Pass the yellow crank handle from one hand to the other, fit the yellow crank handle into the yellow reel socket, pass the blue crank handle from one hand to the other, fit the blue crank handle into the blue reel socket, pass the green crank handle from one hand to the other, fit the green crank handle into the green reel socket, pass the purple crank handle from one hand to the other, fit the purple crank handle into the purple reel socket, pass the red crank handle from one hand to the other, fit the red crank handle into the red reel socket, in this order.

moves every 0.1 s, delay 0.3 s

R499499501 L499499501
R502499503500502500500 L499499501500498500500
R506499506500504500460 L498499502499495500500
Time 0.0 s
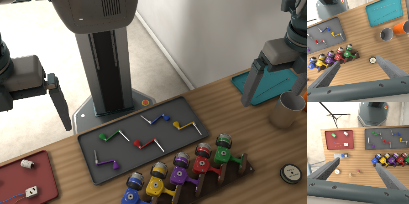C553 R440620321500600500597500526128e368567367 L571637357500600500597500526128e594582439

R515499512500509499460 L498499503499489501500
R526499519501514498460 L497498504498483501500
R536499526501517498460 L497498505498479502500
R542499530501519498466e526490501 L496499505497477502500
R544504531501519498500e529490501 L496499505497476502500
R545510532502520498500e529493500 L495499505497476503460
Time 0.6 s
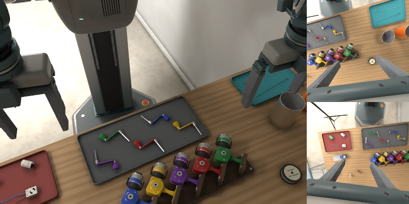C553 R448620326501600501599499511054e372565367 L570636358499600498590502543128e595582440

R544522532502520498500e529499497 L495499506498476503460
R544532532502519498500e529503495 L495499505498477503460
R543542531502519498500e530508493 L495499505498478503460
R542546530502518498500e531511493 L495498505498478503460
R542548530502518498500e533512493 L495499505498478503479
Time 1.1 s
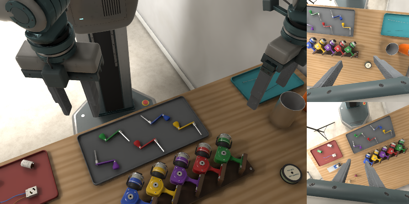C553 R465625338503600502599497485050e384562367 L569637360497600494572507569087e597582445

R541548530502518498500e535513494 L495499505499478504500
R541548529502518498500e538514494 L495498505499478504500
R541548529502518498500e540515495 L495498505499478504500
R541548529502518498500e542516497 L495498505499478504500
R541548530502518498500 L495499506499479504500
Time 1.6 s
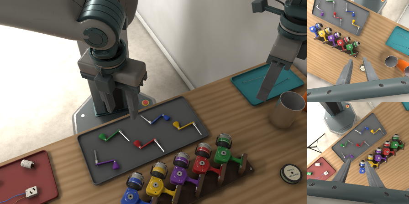C553 R484645351506600503591496458050e399566365 L568637361495599490545511589036e598582448

R541548529502518498500 L495499506499479504500
R541547529502518498500 L495498505499479504500
R541547529502518498500 L495498505499478505500e502498507
R541547529503518498500 L495499505499478505500
R540547529503518499500 L495499505499478505500
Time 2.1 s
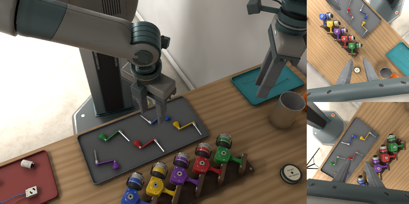C553 R503667364508600505576497435050e418573365 L566637363493599486513515598036e600582452

R539546528503518499500e549526511 L495499506499478505500
R533538524502516499500 L495499505499477506500
R525528518501513498500 L495499505499477506500
R514516511501509498500 L494499505500477506500
L493499505500477506500
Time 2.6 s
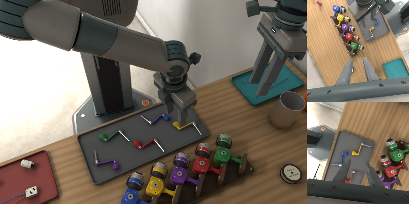C553 R520688376510599507555500417050e439583369 L565637365491598482479516596036e601582456

L494499504500482505500
L497499503500489503500
hold
hold
hold
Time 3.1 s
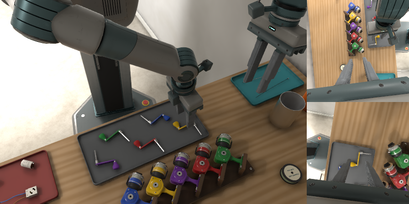C553 R526693379513599507547500411050e442585370 L563637367489597478448513585036e603582460

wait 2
L498498501
R498498501 L497498502
L497497502
hold
R498499501 L498498501
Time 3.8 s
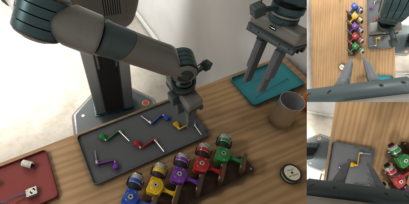C553 R526693379513599507547500412050e442585370 L563637367488597478446512583036e603582460

R498499501
hold
L498499501500499500500
L497499502500493502500e500498502
L496499504500485505500
L495499505500480506500
L495499506500477507500
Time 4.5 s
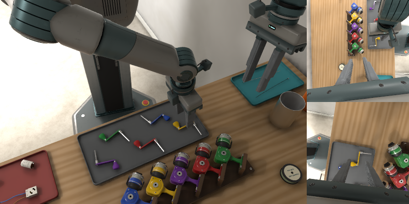C553 R525693379513599507547500412050e442585370 L563636367488597478446512583036e603582460

L495499505500477507500
L495499505500477508500
L495499505500477508500
L495499506501477508500e502499509
L495499506501478508500
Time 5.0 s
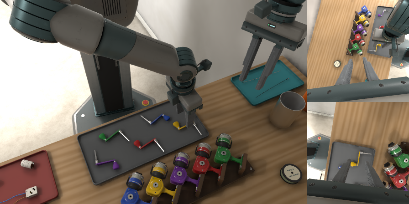C553 R525693380513599507547500412050e442585370 L561637369487596474422506563036e604583464

L495499506501478509500
L494499505501478509500
L495499505501477509500
L495500505501478509500
L495500505501478509500
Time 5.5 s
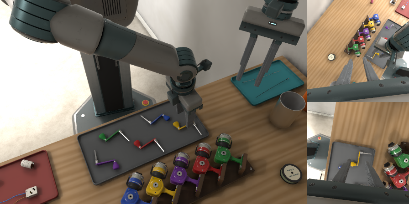C553 R525693380513599507547500412050e442585370 L559637371484594470405493530036e605583468

L495499506502478509500
L494499506502478510500
L494499506502478510500e502501508
L495499505501478510500e502501509
L495499506502478510500
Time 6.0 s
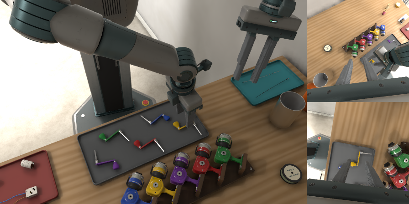C553 R525693380513599507547500412050e442585370 L558637373482592466402481500036e606585472

L495499505502478510500
L495499506502479510500
L495499505502479511500
L495499505502480511500
L496499504502481510500
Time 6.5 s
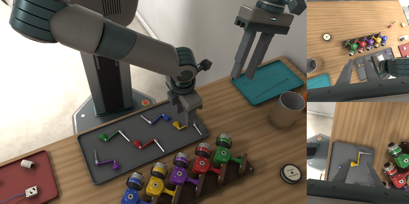C553 R525693380513599507547500412050e442585370 L556637375480590462413465465036e607585476

L496499503502486507500
L497498502501491504500
hold
hold
L499499501
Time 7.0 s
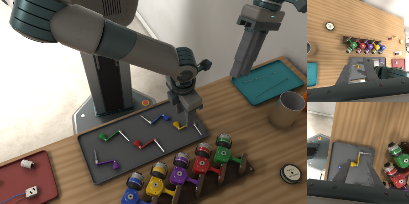C553 R525693380513599507547500412050e442585370 L555637376478588459430456444036e608587479

hold
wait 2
R500503501500500500474
R501509501
R502518501500501501500
R503524500e509523498
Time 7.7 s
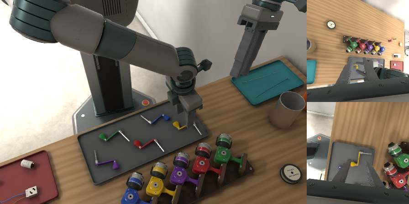C553 R525693379513599507547500412045e442585370 L555637376478588459431456443036e608587479

R503525501e506531494
R502522502e504528494
R501516502
R500510502
hold
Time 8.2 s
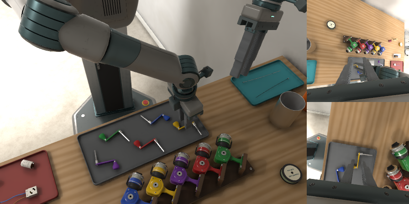C553 R527702380511599507546501411024e445594369 L555637376478588459431456443036e608587479

hold
hold
R499499500499500500476
hold
hold
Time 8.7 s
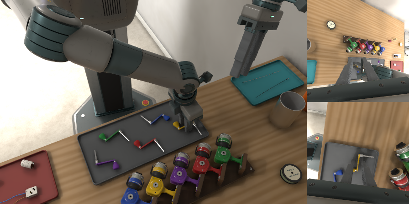C553 R527706380512599507546501411024e445596369 L555637376478588458431456443036e608587479

hold
hold
hold
R498493501
R498487501501500499500
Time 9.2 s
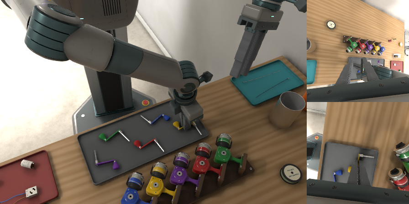C553 R527706380511599506546500411003e446596369 L555637376478588459431456443036e608587479

R497477499502502498500
R494471497505505497500 L497499501
R489467493509509496500 L494499500500499501500
R484467490513513495500 L489499497500498501500e496492493
R480467486516515495500 L479499493501496502500
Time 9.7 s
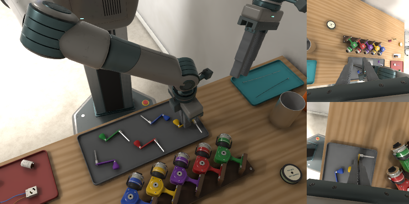C553 R527700379513599508544501410003e442592368 L555637376478588458431456443036e608587479

R478467484518516495500 L469498489502495502500
R477466483518516495500 L459498486502493503500
R477465482519515496500 L454499484502493503500
R477464483519515496500 L451500483502493504500
R477464483519514497500 L451501483502493504500e478475461
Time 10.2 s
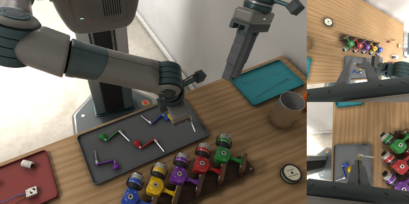C553 R518684372525593527522522405003e423593359 L544637372478588459437455437036e605581472

R477465483519514498500 L451503483501492504500
R477467483520514499500e468511493 L450504483501492504500
R477471483521513499500 L450505483501493504500
R477478482521513499500 L451506482502493504500
R477486482521512500500 L452510482502493504500
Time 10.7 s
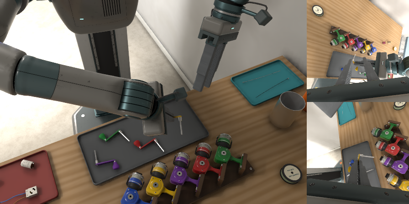C553 R510671365535583544505546411003e404597354 L525638364478588459446454430036e596571456

R476492482521512501500 L454513481502493503500
R476495483522511502500 L461519481501494503500e470493461
R476495483522510502500 L469523482500495502500e475499465
R477495483522509502500 L479526485500497502500e482506470
R480496485521508503500 L487526487e488511475
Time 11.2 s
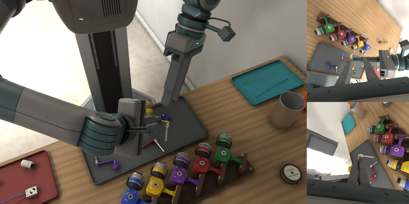C553 R500664357544566561489571431003e393606351 L506643356478589459456454423036e583564438

R484496488518507503500 L493522490
R489497492514505502500 L496517494
R493497496508503501500 L497509497
R497498500
hold
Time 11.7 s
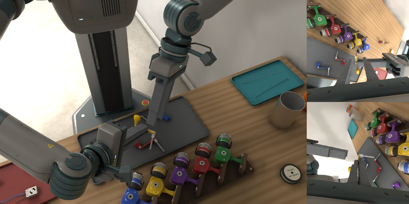C553 R492663350550547572479588457003e390615351 L500654350478588459459453422036e578567428

hold
hold
hold
hold
L500499501
R500500502 L501499501
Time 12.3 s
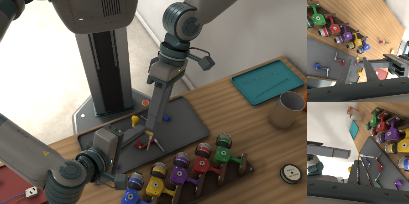C553 R492663350551546573478589459003e389616351 L499655349477588459459453422036e577567427

hold
hold
R500499501
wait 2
L498503500500500499486
L496507499500501499500
L494514496
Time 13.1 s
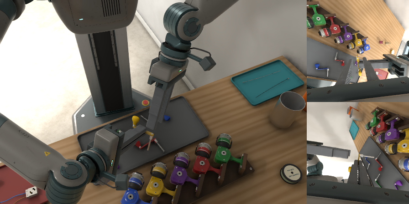C553 R492663350551546573478589459003e390616351 L500655349477588459459453422036e578567428

L493519493499501499500
L493521492
L494519493
L496512495
L497507498
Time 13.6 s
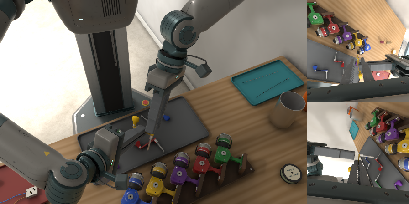C553 R492663350551546573478589459003e390616351 L498661347478588459457453423022e575570423

hold
hold
hold
L500499501500500499478
hold
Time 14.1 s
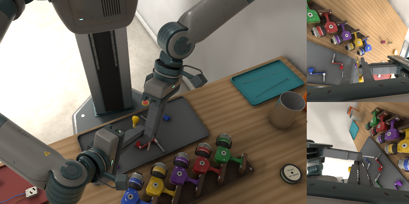C553 R492663350551546573478589459003e390616351 L497665345478588459457453423022e574572420

hold
hold
hold
hold
R499499501500500500517
R498498500
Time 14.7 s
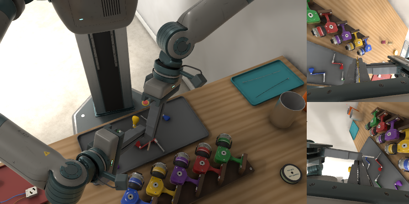C553 R492663350551546573479589459003e389616351 L497665345479589459457454423009e574572420

R497497499
R495495496
R491492490
R487488485
R486490488497498500500 L500500498502501499500
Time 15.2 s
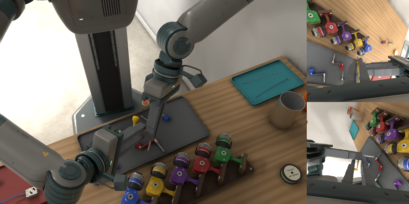C553 R491662348551546573479589459020e389616351 L497665345479589459457454423009e574572420

R487493495492496499500 L501500494505502497500e489499490
R486498506487494497500 L502501485509504493500
R483501513482492496530 L503502476514505490500
R480502518480490496500e474478504 L503506468517506488500
R479502519479489497500 L503511464519507488500
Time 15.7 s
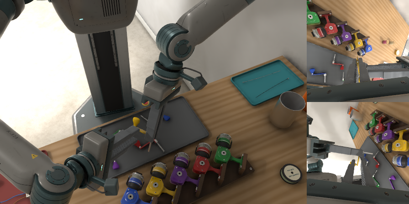C553 R486659345549551571481585452020e387613351 L498665343481591464453459422009e571571418

R479502521479488497500 L504518465518507488500
R479502521479487497500 L504523469517507489500
R478502521480486498500 L503523479513506491500
R478503521480486499500 L502520487509504494500
R479505522481485499500 L502513495
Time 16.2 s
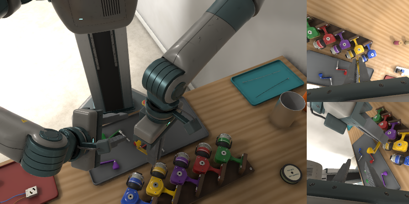C553 R477661353542569560496567426050e375603353 L500671328495600492441490420009e552580400

R480508522481485499500
R480512521482484500500e489485506 L501502501
R479514520482484501500
R479515520483483502500
R478516520483483502500
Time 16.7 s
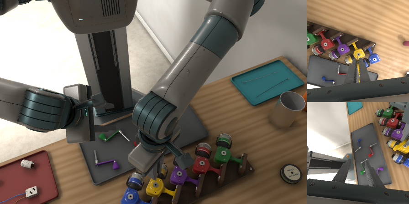C553 R468664361532583545515543411050e366595356 L500677325500600500438500422009e545586394

R479516520483483503500
R478517520484482503500
R479516520484482504500
R479516520485482504500
R479515520485482505500
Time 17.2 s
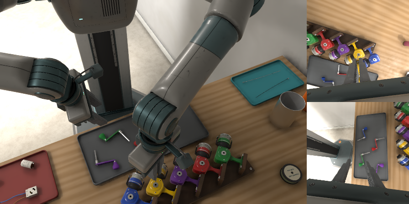C553 R459671369520594529538520410050e363589359 L500677324500600500438500422009e545587394

R478515520486481506500e510487502
R479515519486481507500
R481513517487482507500
R485510514490485507500
R490506509492489505500
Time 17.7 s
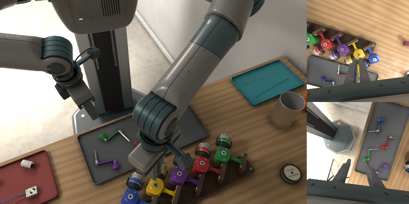C553 R448679378506599509563503423050e365583360 L500677324500600500438500422009e545587394

R495503505496494503500
hold
hold
hold
L500500501
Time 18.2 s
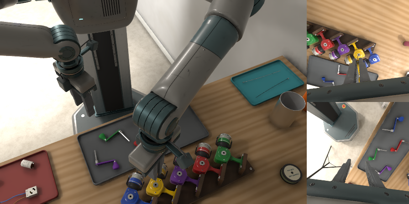C553 R445682381500600501572500431050e370581360 L500677324500600500438500422009e545587394

L500501499
L501503498
L501504497
L501505498
L500505499
L500505500
L500505501
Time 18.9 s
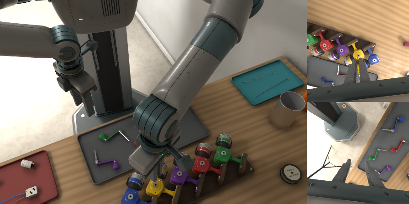C553 R445682381500600501572501431050e370581360 L500678323500600500438500422009e544588393

L501506502
L501506502
L500499501
L501499501
hold
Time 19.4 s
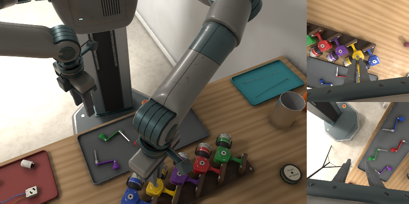C553 R445682381500600501572500431050e370581360 L500680323500600500438500422009e544589393

hold
hold
hold
L501500502
L502501502500501500500
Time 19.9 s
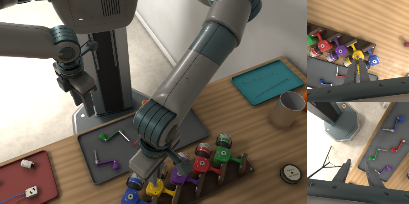C553 R445682381500600501572501431050e370581360 L500680323500600500438500422009e544590393

L503502501500508500500
L504502501500515499500
L504502502500520499500
L503502503500521499500
L501502503500522499500
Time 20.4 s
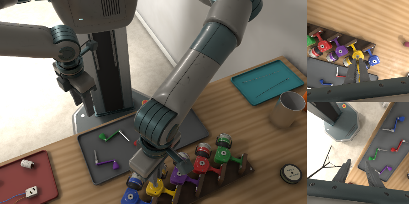C553 R445682381500600501572500431050e370581360 L500680323499600500434499425009e545590393

L500502503500522499500
L499502502500522499500
L499501501501522500500
L500499500501522500500
L502499500500522500500
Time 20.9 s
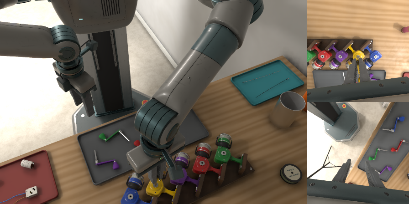C553 R445682381500600501572501431050e370581360 L501681323500600499414500449009e546592393

L500499501500497500500
hold
hold
hold
hold
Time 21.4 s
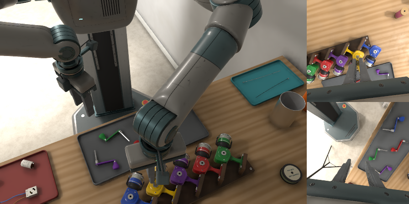C553 R445682381500600501572500431050e370581360 L501681323501600500406501465009e546593393

L500502502500496500500
L500506502500491500500
L500512502500490500500
L500514501500492500500
L500516501500495500500
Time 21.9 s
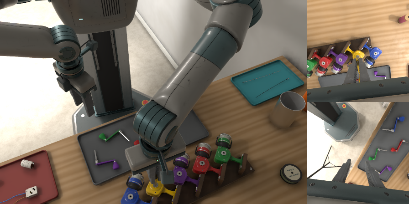C553 R445682381500600501572501431050e370581360 L501682323500600500409500458009e546593392

L500516502
L500515502
L500514501
L500510501
L500506502
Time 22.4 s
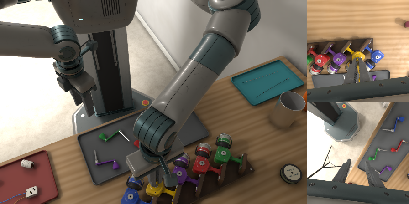C553 R445682381500600501572500431050e370581360 L500688323501600500414501450009e545596392

L500502502
L500500502
hold
hold
R507499502 L500499502500500500515
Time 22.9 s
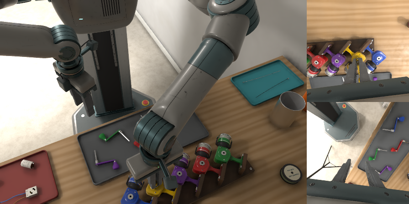C553 R445682381500600501572500431050e370581360 L500690323501600500414501450009e545598391

R515499503
R531499504 L500497501
R545499506 L501494501
R558500508e563500495 L501484501
R565502508 L501474501500500501500
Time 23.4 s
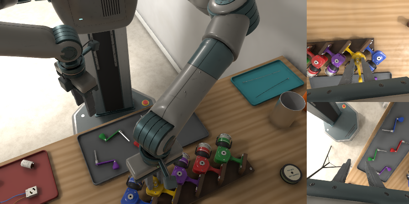C553 R448682381500600501572501431050e375581359 L500690323501600500414501450024e545598391

R568507509 L500466502500501502500
R568512509 L500464504501503503512
R567518508499500499500e568519503 L499466506503507507500
R565521507e565521506 L499468508505510511500
R560522507 L500468511507513515500
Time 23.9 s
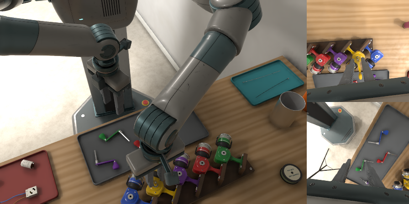C553 R473683384499600501572501431050e403583358 L501682323499600500413499450025e546593393

R552520506 L500465512507515517500
R536514505 L500461513506515518500
R521507503 L499460514505515518500
R509503501 L498463514505515518500
L498469514504515519500
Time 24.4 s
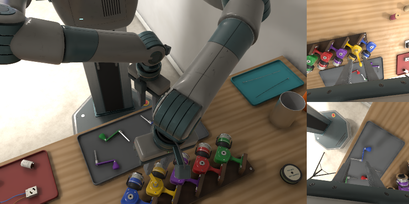C553 R501693387499600501572501431050e428591361 L501666327479597511407484467036e553593396

L499478514504514520500
R499499500 L500486514503514520500
L500491513502513520500
L499494513501513520500
L499495512501511520500
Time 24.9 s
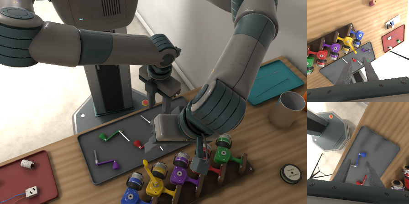C553 R503694387500600500572500431050e430592362 L501653333456587523410458486036e559598398

L498497510500510518500
L499498508500507513500
L499498505500504508500
L498498503
hold
